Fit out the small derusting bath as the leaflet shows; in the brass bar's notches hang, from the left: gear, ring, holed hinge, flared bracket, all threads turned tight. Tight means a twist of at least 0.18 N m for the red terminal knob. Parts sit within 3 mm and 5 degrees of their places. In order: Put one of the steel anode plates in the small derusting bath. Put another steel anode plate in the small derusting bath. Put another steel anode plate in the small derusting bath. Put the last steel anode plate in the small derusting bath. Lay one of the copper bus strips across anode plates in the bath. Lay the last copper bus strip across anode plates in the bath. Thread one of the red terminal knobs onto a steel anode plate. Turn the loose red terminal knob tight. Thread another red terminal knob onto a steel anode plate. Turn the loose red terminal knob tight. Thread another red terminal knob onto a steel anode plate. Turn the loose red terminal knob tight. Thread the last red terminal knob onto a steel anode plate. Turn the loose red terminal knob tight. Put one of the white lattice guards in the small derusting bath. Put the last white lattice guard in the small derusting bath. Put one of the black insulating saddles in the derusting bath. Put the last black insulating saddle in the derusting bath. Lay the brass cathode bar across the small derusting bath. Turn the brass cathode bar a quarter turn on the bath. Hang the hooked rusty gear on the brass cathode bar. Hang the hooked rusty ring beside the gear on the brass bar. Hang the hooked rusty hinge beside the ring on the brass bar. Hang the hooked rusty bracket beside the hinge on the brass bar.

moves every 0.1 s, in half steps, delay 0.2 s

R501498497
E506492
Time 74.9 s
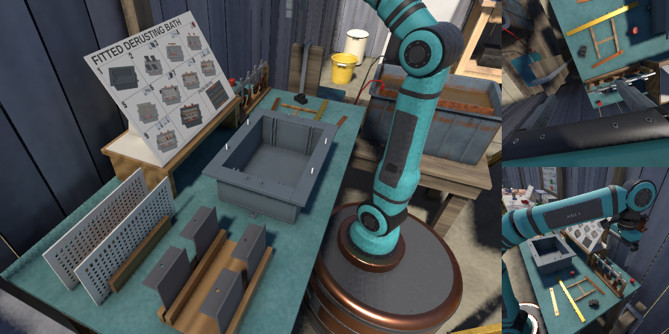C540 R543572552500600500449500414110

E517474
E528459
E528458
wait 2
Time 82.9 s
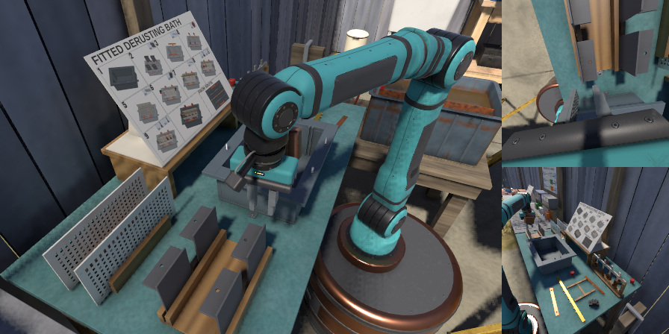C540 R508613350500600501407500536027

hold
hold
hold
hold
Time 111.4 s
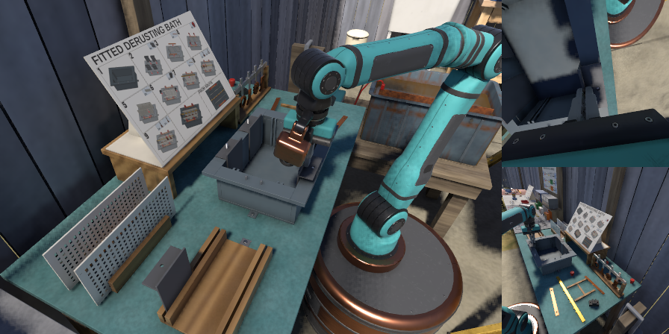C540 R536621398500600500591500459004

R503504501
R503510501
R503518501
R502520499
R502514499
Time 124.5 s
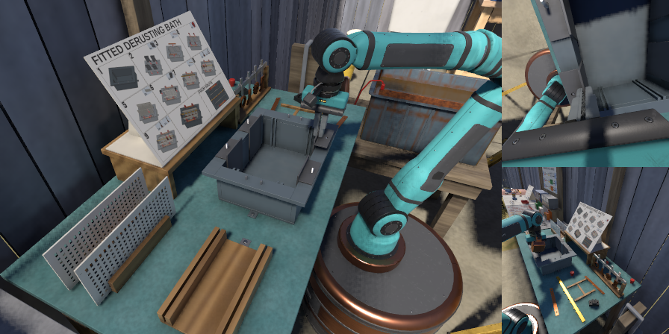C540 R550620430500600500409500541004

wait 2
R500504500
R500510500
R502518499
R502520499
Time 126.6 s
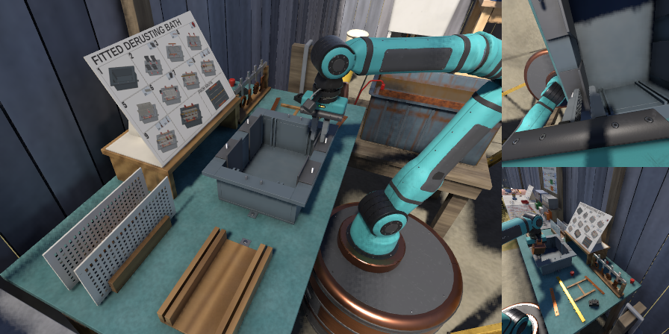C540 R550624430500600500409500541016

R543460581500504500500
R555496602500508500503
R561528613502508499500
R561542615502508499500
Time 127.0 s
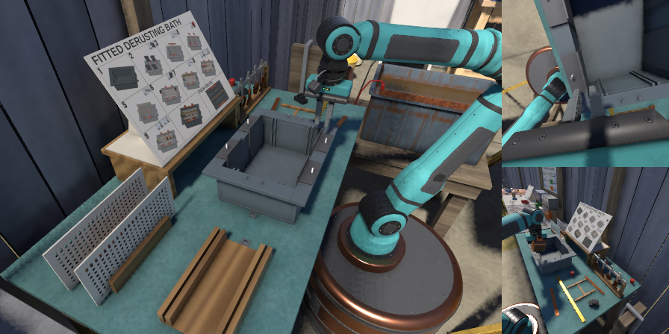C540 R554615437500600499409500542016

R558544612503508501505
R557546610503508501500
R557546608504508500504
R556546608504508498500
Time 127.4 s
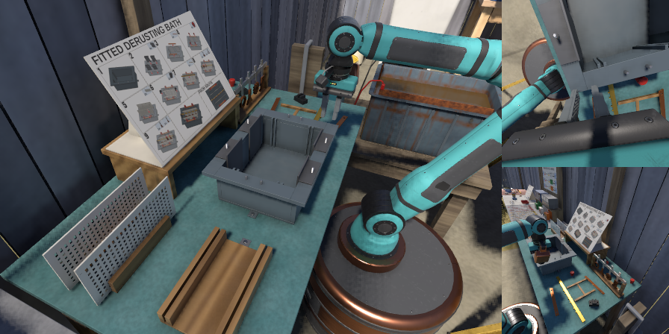C540 R563621454500600498411500546024

R556546606
R555546606504506498505
R556546606503506498500
R556546608503508498500
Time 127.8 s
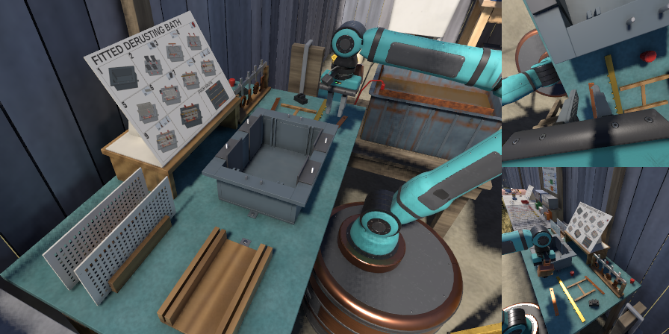C540 R571627470499600499413500549033

R557552612503508498500
R557558610502508499500
R544562585
R529562555502504499500
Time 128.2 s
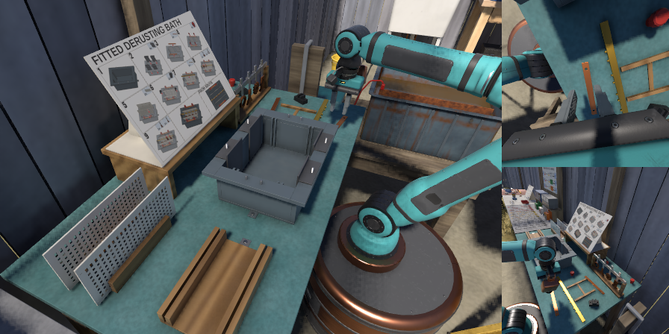C540 R579635486500600499415500552033

R515546528
R507528512
hold
hold
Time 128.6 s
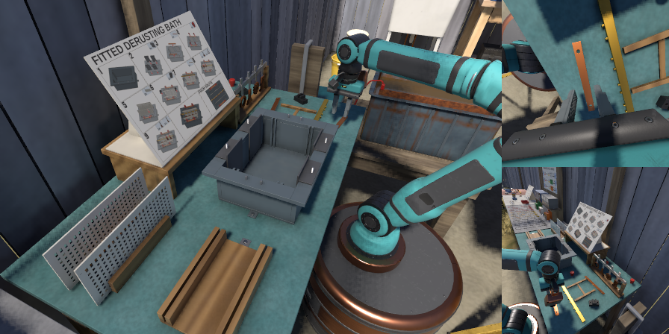C540 R584643495500600499416500554033

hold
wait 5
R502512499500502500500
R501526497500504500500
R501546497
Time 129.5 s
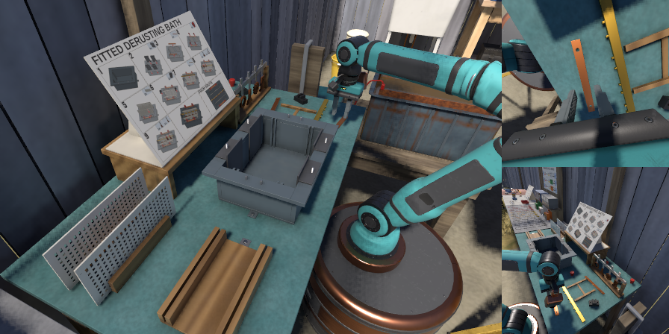C540 R584644495500600500416500554033

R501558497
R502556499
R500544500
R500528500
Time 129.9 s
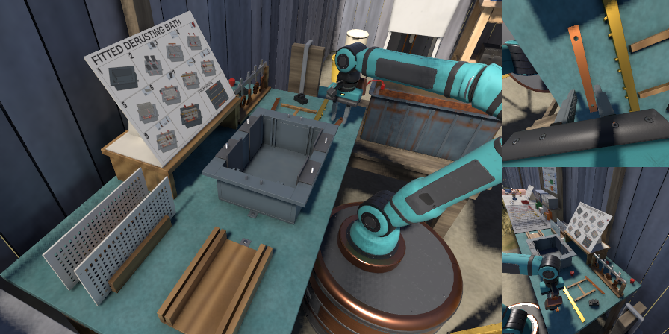C540 R584651495500600500417500555033

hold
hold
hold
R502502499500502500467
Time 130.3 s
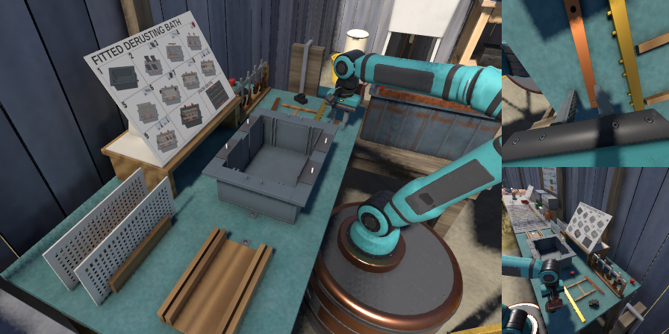C540 R584655495500600500417500555033

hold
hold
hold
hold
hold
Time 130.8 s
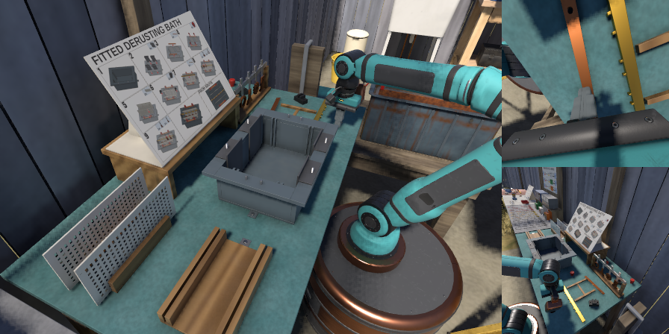C540 R584655495500600500417500556000

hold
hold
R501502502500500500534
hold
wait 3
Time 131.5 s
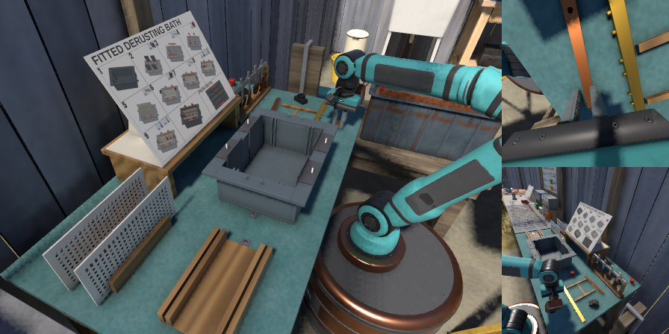C540 R584655495500600500417500556029

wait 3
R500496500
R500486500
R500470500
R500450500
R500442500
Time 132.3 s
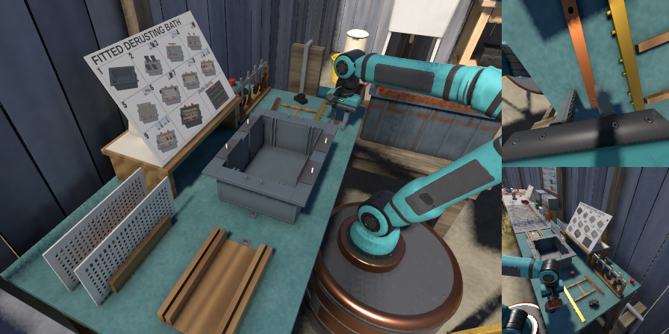C540 R584654495500600500417500556034

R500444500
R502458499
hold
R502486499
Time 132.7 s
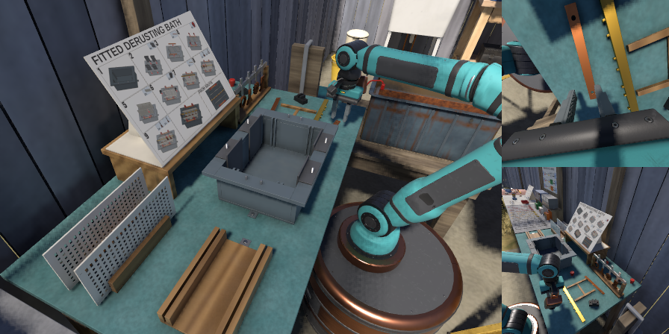C540 R584647495500600500417500556034

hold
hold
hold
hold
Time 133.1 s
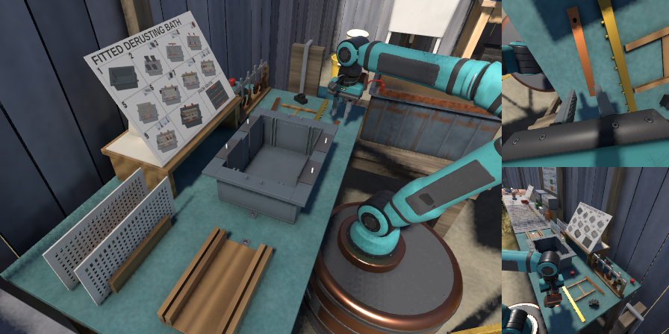C540 R584644495500600500417500556034

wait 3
R496482498
R489468491500498500500
R466466467
R446478445500496500500
R446506445
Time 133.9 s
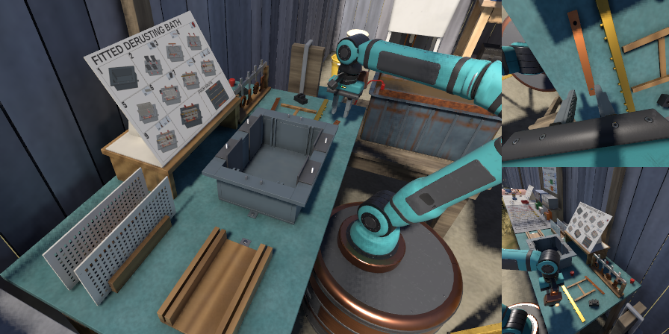C540 R583642494500600500417500556034

R461528459
R479532478
hold
hold
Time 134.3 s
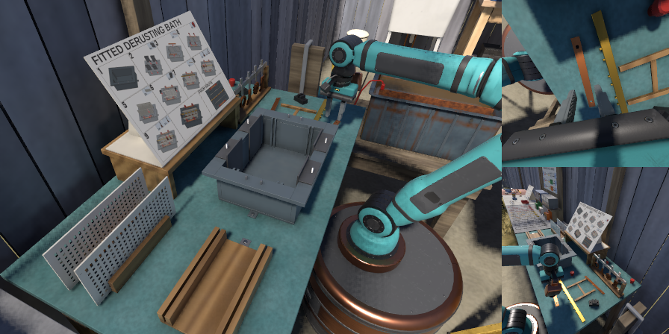C540 R576642487500600501416500554034

hold
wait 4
R500512500
R503528501
R503546501
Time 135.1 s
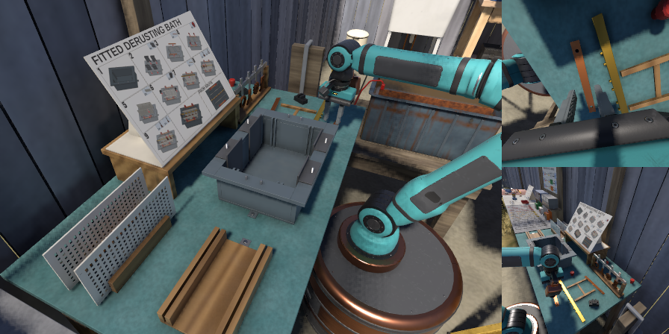C540 R575644486500600500416500554034

R502558499
R500554500
R500544500
R500528500
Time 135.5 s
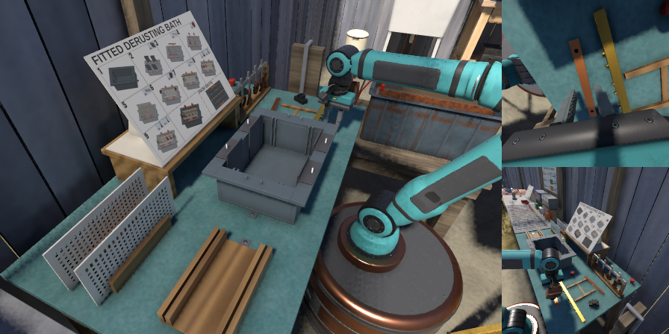C540 R575650487500600500416500554034

hold
hold
hold
R500498500500500500466
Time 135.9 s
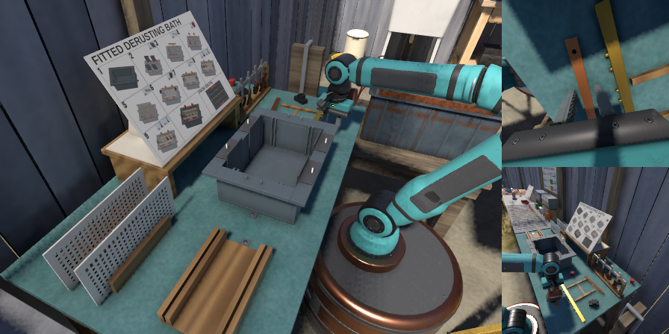C540 R575656486500600500416500554034

hold
hold
hold
hold
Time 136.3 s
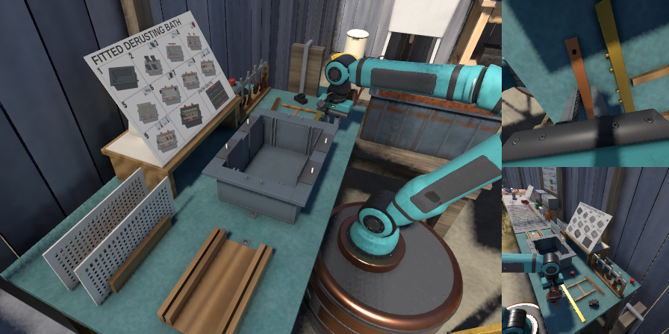C540 R575656486500600500416500554018

hold
R502480499
R502456499
R502418499
R501386497
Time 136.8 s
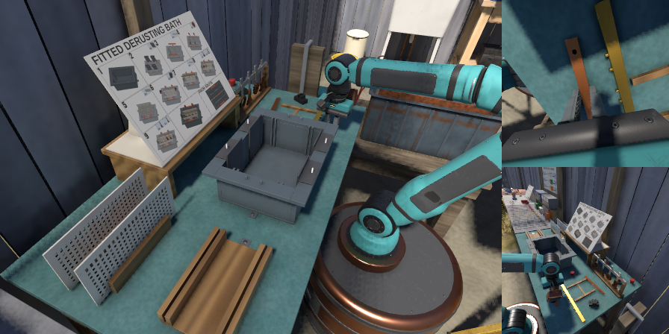C540 R575655486500600500416500554017

R496362491500498500500
R491356475
R483364449500496500500
R476380425500496500500
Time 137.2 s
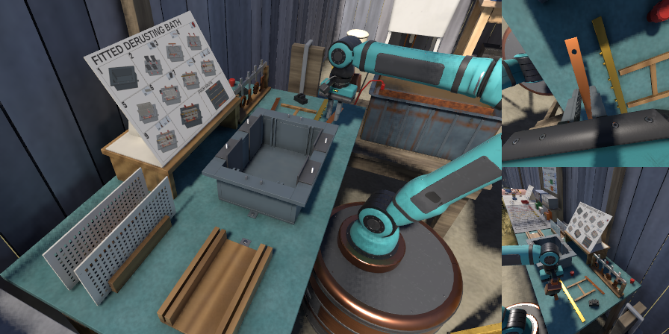C540 R575639486500600500416500554017

R468408406500494500500
R465436397498494501500
R463460391498494501500
R461474388497494499500
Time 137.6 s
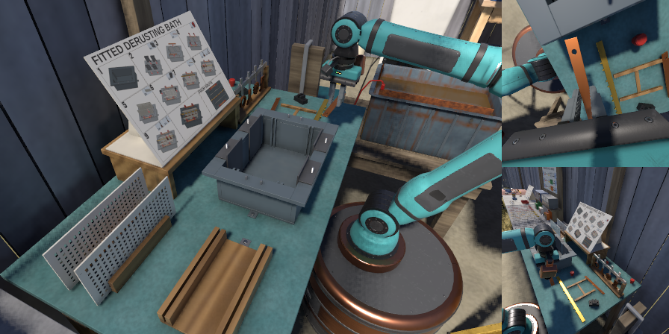C540 R571621475500600502415500552017

R461484386497492499500
R460488386
R460490384497492502500
R459490383497494502500
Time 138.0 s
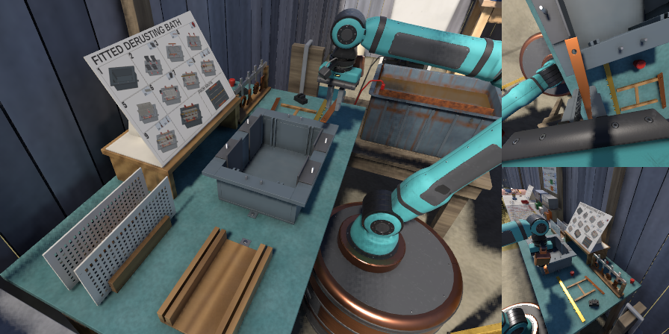C540 R565617459501600502413500549017

R457490378498492501500
R456490374497492499500
R453490366497492499500
R452490360497492499500
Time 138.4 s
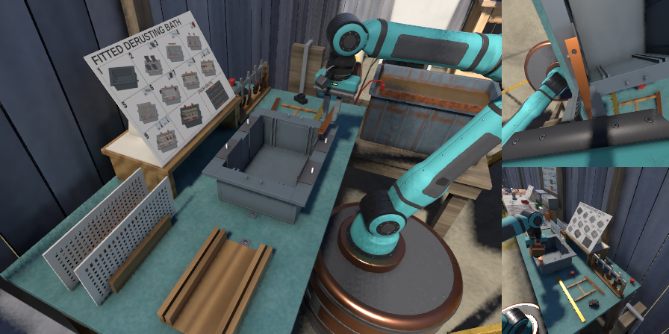C540 R559615441500600501411499546017

R452496361498492501500
R456506370498492501500
R469524404
R482538442
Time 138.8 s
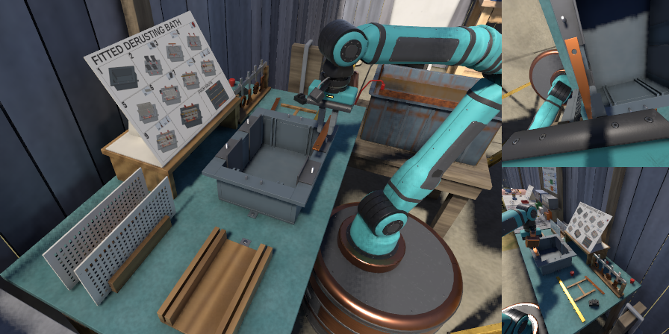C540 R552614422500600501410499543017

R494534472
R498522490
R500508496
hold
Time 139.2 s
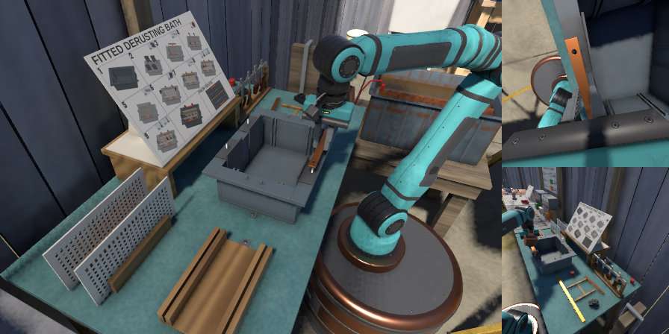C540 R549618412500600501409500541017

hold
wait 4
R502504499
R501512497
R501516497
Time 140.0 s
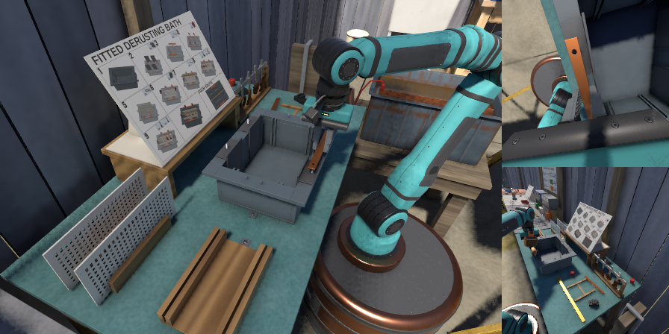C540 R549619412500600500409500541017

R501516497
R502510499
hold
hold
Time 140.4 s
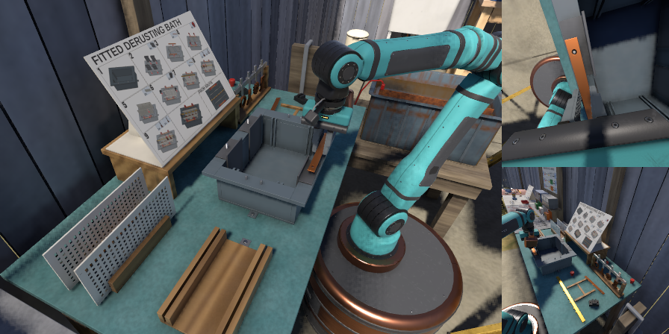C540 R548621412500600500409500541017

hold
R502504499
R502510499
R502514499
R502516499
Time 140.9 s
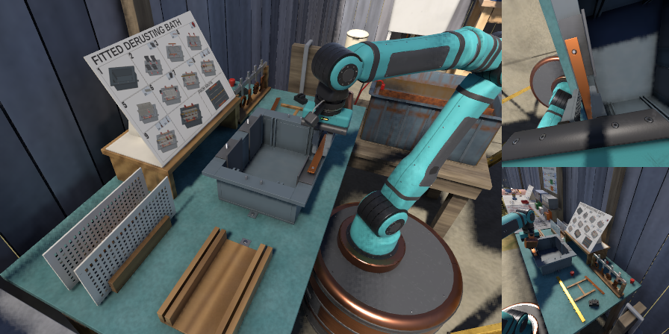C540 R549622412500600500409500541017

hold
hold
hold
R501502497500500500511
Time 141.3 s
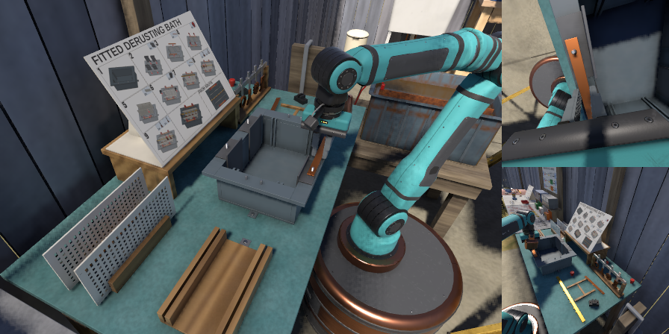C540 R549625412500600500409500541017

hold
hold
hold
hold
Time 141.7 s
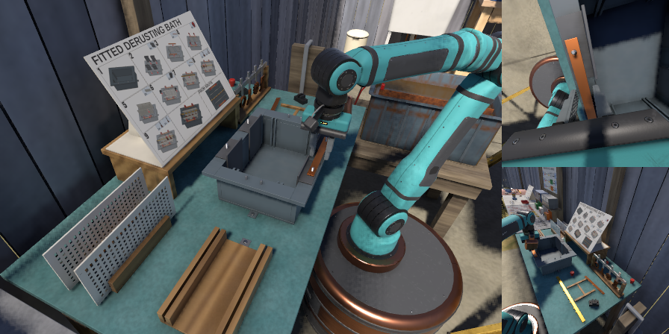C540 R549625412500600500409500541028

hold
R502480499
R502458504
R496430521
R492418545500498500500
R484434582498496501500
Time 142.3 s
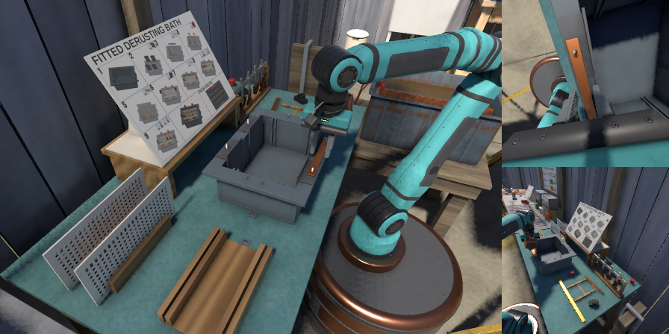C540 R549622412500600500409500541028

R480466612
R476496635498494501500
R476512646
R473518648500494500500
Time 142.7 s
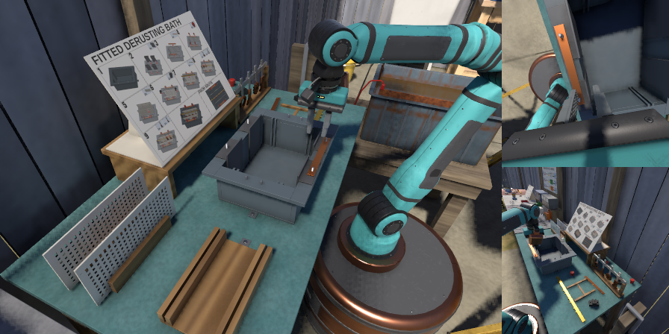C540 R546613424500600499408500539028

R475520649
R473522649501494502500
R475522650501494502503
R475522651
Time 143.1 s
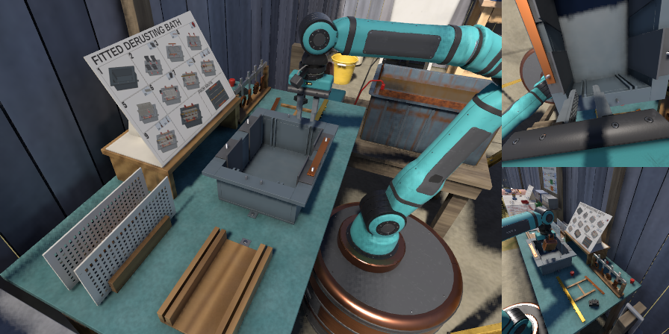C540 R542616446500600497407501537028

R473522651501496502500
R474522652501496502500
R475520651500494500500
R474520651
